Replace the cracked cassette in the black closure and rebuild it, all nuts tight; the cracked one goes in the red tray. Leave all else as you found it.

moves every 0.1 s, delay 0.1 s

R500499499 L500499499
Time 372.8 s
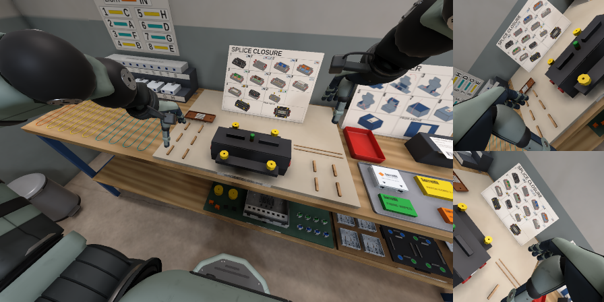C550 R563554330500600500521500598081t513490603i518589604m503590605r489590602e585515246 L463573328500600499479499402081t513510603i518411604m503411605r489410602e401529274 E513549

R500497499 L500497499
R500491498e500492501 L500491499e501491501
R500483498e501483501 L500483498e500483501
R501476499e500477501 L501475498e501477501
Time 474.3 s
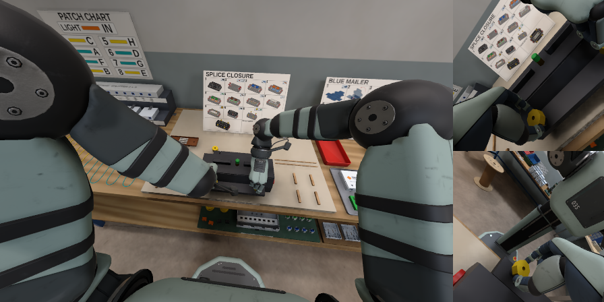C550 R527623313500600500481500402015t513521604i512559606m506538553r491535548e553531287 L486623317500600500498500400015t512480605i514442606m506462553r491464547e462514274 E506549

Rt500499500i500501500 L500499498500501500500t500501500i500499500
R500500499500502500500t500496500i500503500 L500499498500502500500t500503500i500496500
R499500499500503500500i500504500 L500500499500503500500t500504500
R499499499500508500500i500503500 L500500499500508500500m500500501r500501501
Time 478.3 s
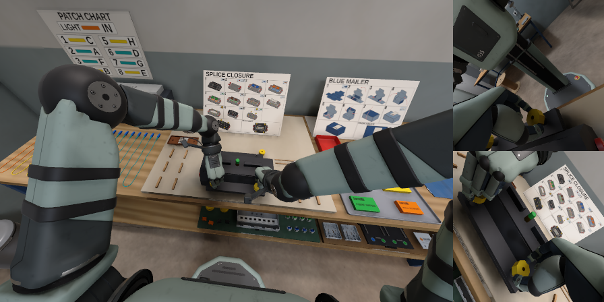C550 R527623313500600499480501598012t513522604i512557605m505537558r491534553e567517270 L487623317500600500466500594012t512478604i512443605m505464558r492466552e447531296 E506549

R500501499500454500500r500500498 L499498501501454500500t502488497m500500497r500500498
R500501499500452500500 L499498501500452500500
R500501499500450500500m500500498r500501498 L498498501500450499500m500500498r500499498e457501486
R499501499500449500500 L498498501501448499500
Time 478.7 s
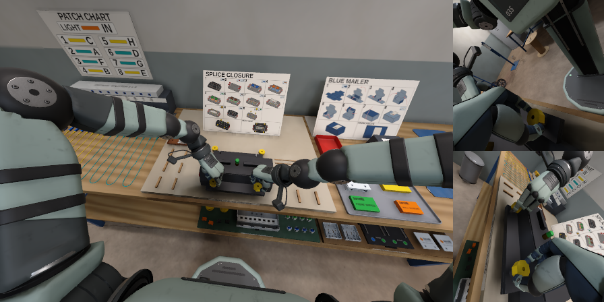C550 R527622313500600500420500559012t513522604i512557605m505537555r491534550e593530269 L487623317499600499411500546012t513478604i512443605m505464555r492466549e424531292 E506549

R499501499500448500500 L498498500501448499500m500499498
R499501499500448499500m500501499r500501498 L498498500500448500500
R500501499500448499500 L498498500500448500500t500487497r500499499
R500501499500449500500 L499498500501449500500
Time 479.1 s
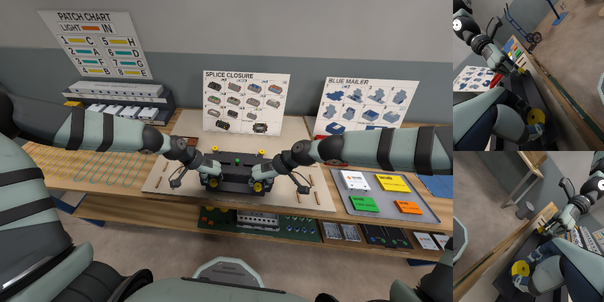C550 R527623313500600500400500499013t513522604i512556605m505537554r491535548e591532274 L487623317500600499402500483013t513478604i512443605m505463553r492465548e417530286 E506549

R500501499500451500500 L499498499501450500500
R500501499500453499500 L499498499501452500500
R500501499500455499500 L500498499501455499500
R499501499500457499500 L500499499500457499500
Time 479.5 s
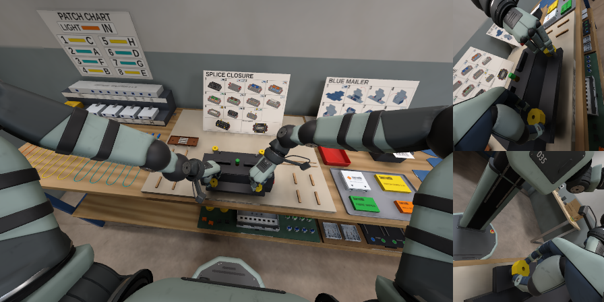C550 R527623313499600500425499434013t514522604i512557605m505538553r491536547e576532283 L487623317499600499437499422013t513478604i512443605m505463553r492464547e429521283 E506549

R499501499500460499500 L500499498500460499500
R499500499501464499500 L501499498500464500500e559494484
R499500499501477498500 L500499498500476500500
R499501500500490498500t499513496m500500499
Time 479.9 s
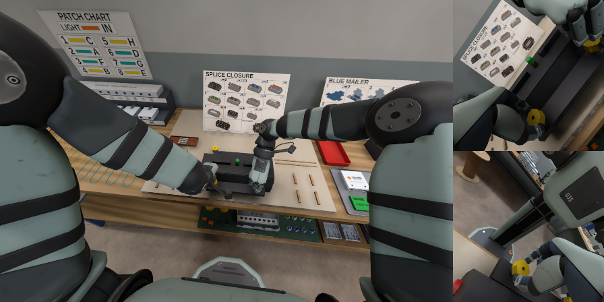C550 R527623313498600500473499404013t514522604i512557605m505538553r491536547e556531286 L486623317500600500490500401013t512478604i512444605m505463553r492464547e457514276 E506549

R500501500500498499500
L500499499500500500500
R500499499500500500500
hold
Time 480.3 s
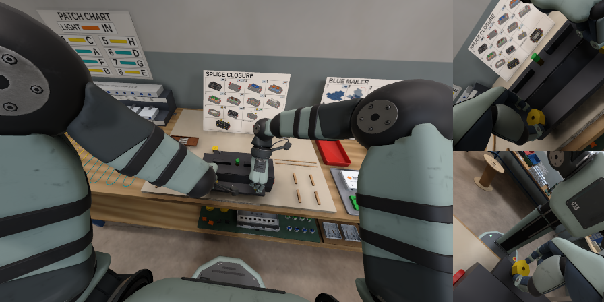C550 R527623313499600499482499402013t513522604i512557605m505538552r491536547e553531286 L487623317500600500499500400013t512478604i512444605m505463553r492464547e460514276 E506549

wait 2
Rt499513497i502486496 Lt501487496i503515496r500499500
R500500499t499506499i501493499 Lt500494499i501507499
R499501499501501499500t500499500i500500501 Lt501500500i499500500r500501500
Ri500501500 Lt500501500i499500500r500501500
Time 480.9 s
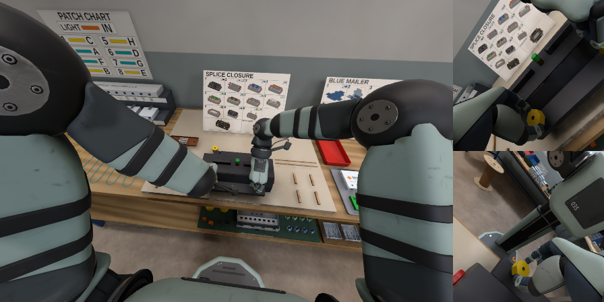C550 R527623313500600499482499402014t513521604i512557605m505538552r491536547e553531286 L487623317500600500499500400014t512479605i513443606m505463553r492464547e460514275 E506549

Rt500499500 Li500499500
R500500499500501500500i500500499 L500500499500501500500t500501500
Rt500499500i500501500 Lt500501500i500499500
R500500499500503500500t500497500i500503500 L500499499500503500500t500504500i500496500
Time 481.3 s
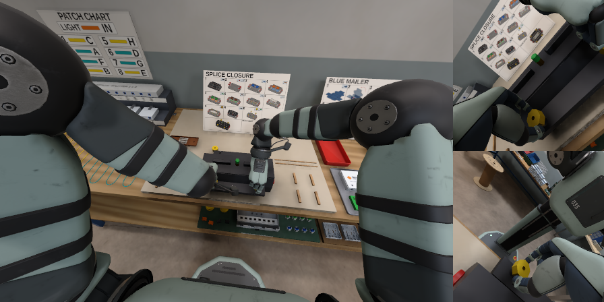C550 R527623313500600500481500402016t513520604i512559605m505538552r491536547e553531286 L487623317500600500498500400016t512481605i512441606m505463553r492465547e460514275 E506549

R500500499500507500500 L500499499500507500500
R500499499500520500500t500498500m500500502r500499501 L499499499500520500500m500501503r500501502
R500499499500534500500m500499505r500499504 L499499500500534500500t501501500m500500505r500501504
R500499499500541500500m500498506r500498505 L499499500501541500500t501500500m500500505r500501506
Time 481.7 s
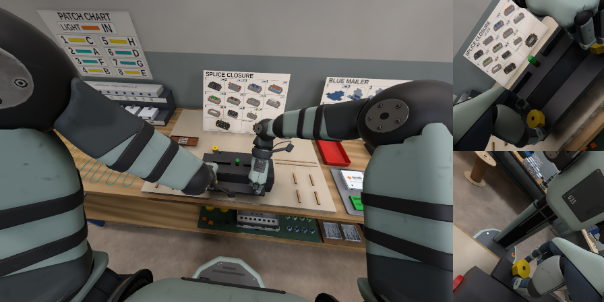C550 R527623313500600500461500408020t513517604i512562605m505537553r491535548e563532286 L487623317500600499477499403021t512484605i512438606m505463554r492465548e446515279 E506549

R500500499500542500500t500499500m500499506r500499505 L498500500501543500500m500500505
R500499499500544500500m500500505r500500504 L498499500501545501500m500500505r500500504
R500499498500548500500r500500503 L499499500500549501500m500501503
R500499498501550500500e541502478 L500499500500551501500m500500502
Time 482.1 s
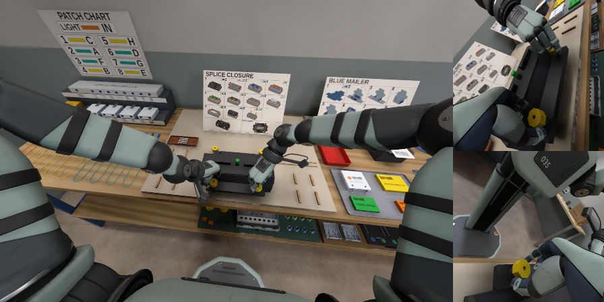C550 R527623313500600500419500442020t513517604i512562605m505536560r491534553e577532282 L487623317500600500430500428021t512484605i512437606m505464560r492466554e425522283 E506549

R501499499501551500500m500501501 L501500500500552500500r500500501
R501499499500551500500 L501500500501552500500
R501499499500551500500 L501500499500552500500
R500499499501551500500 L500499498500552500500
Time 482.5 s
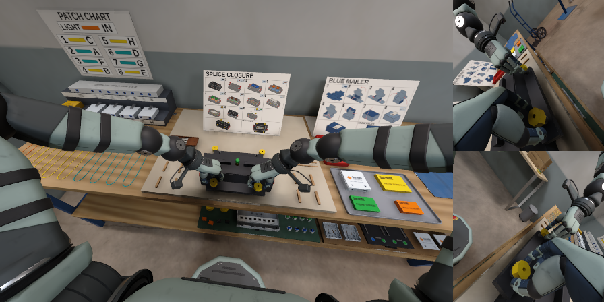C550 R527623313500600499401500511020t513517604i512562605m505537562r491534555e591532273 L487623317500600500400500494021t512484605i512437606m505464562r492466555e417530287 E506549

R500498499501551500500 L500499498500552500500
R500498499501549500500 L500500498500550500500
R500498499500547500500 L500500498500548501500
R499499499500545500500 L500500498500545501500
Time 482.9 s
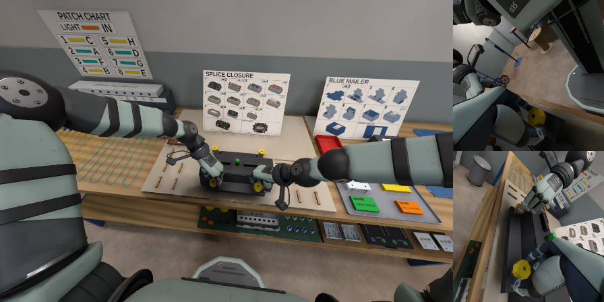C550 R527623312500600500439500580020t513517604i512562605m505537562r491534555e582522269 L487623317500600500428500570021t512484605i512437606m505464562r492466555e435531295 E506549

R499499499501543500500 L500500498500544500500
R499499499501542500500 L500500497500543500500
R499498499501540500500 L500500498500539501500
R499498499500535500500e447497497 L501499498500534501500
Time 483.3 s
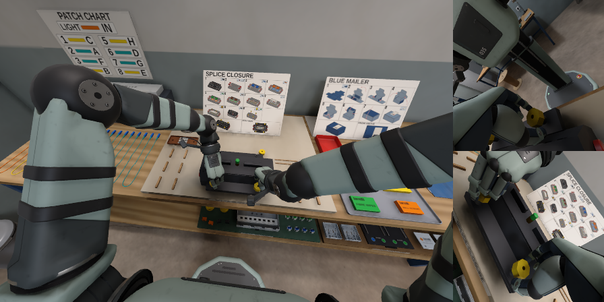C550 R527623312500600500496500600020t513517604i512562605m505537562r491534555e553514267 L487623317500600500483500599021t512484605i512437606m505464562r492466555e456531295 E506549

R499499499500522501500 L501499499500521500500
R500500499500509501500 L501500499500508500500
hold
hold
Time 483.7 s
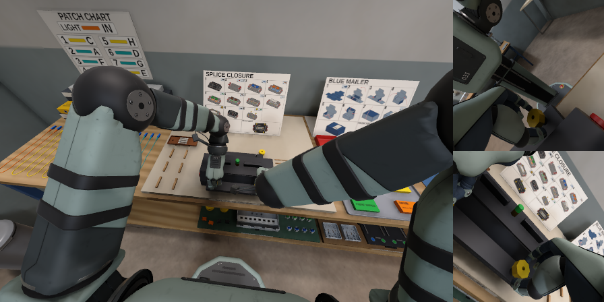C550 R527623312500600500523500597020t513517604i512562605m505537562r491534555e546514267 L487623317500600500509500600021t512484605i512437606m505464562r492466555e462531294 E506549

Ri501498500 L499499499t500498500i500504500
Rt500504501i501494500 Lt500495500i500507500
Ri500494500 Lt500495500i500508500
Rt500504500i500497500 L500499499t500495500i501508499
